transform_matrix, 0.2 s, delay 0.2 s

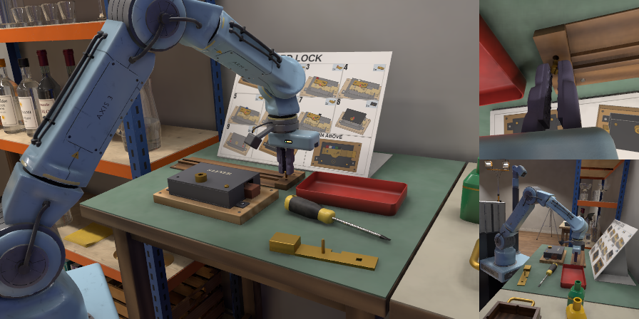R 592 101 42, 0 0 -100, -48 88 0, 8. Base. Camera 124 -684 375, 40 86 -32, 90 -44 -7
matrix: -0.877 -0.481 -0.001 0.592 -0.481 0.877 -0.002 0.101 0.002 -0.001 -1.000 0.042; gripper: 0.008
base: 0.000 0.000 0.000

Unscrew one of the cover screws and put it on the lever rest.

matrix: -0.877 -0.481 0.000 0.592 -0.481 0.877 -0.002 0.101 0.001 -0.002 -1.000 0.031; gripper: 0.000
